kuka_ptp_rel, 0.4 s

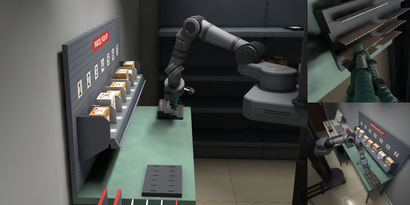R joints 35 -24 62 99 -103 35 19, 630 -319 60, 23 -55 -81, 72 -47 52, 4. Torso joints 827. Camera -175 1602 706, 42 -86 -29, -90 -43 -1

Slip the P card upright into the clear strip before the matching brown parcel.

PTP_REL {A1 -8.20, A2 9.59, A3 -7.59, A4 -4.97, A5 17.06, A6 1.58, A7 -20.61}
GRIP(0.0)
